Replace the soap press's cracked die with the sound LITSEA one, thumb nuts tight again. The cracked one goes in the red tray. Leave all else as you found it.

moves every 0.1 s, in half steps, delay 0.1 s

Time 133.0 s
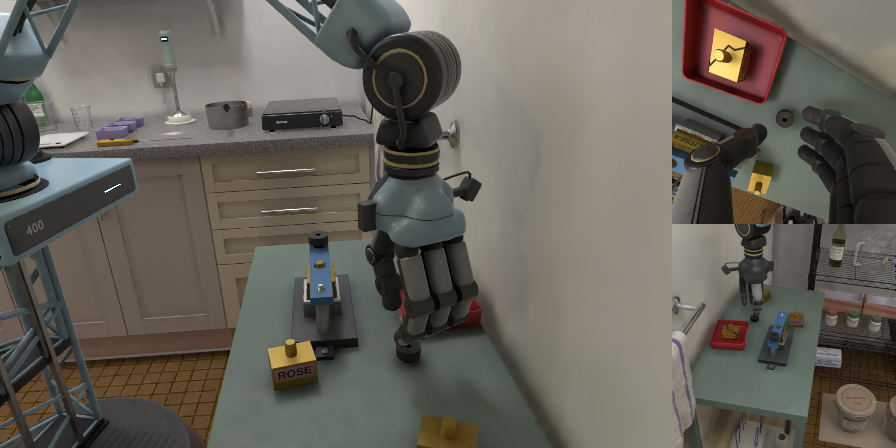C522 R518583376499600501548501412044t500465676i530532678m500533678r470532678e433449419

hold
hold
hold
hold
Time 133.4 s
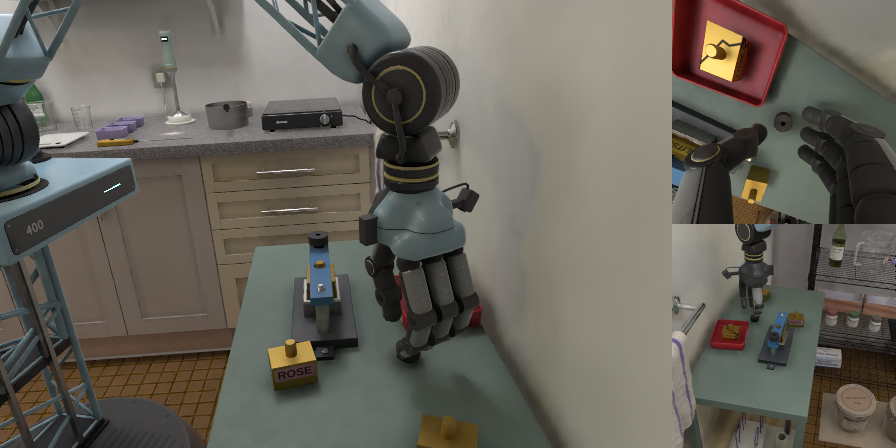C522 R519585376500600500549500413044t500465676i530532678m500533678r470532678e434449419

hold
R498516501500496500500
R498534501500494500500
R499544503500492500500
R499538503
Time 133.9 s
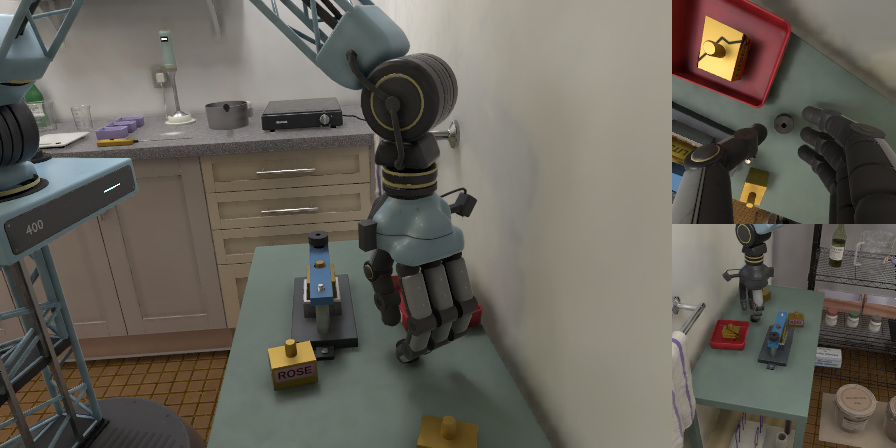C522 R518588376500600500550500414044t500465676i530532678m500533678r470532678e435451418

R499522503
hold
hold
hold
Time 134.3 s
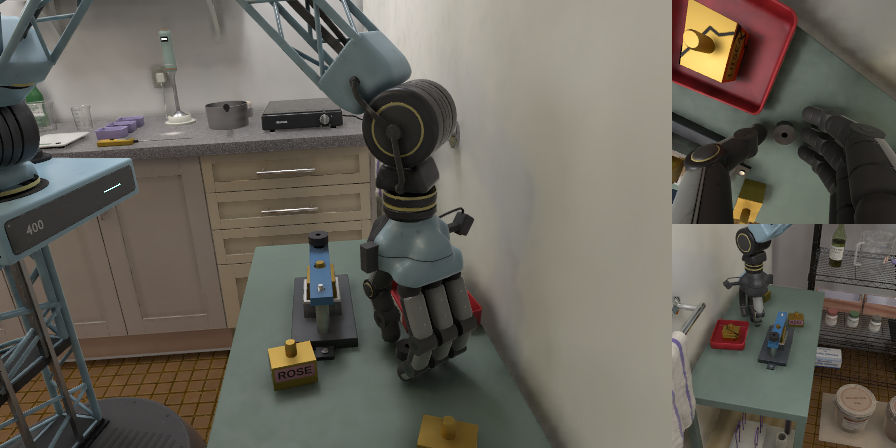C522 R518593377500600500552500415044t500465676i530532678m500533678r470532678e437453417

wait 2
Rt500504500i500497500m500496500r500496500
Rt500507500i500493500m500492500r500493500
Rt500510500i500490500m500494500r500495500
Rt500505500i500495500m500494500r500495500
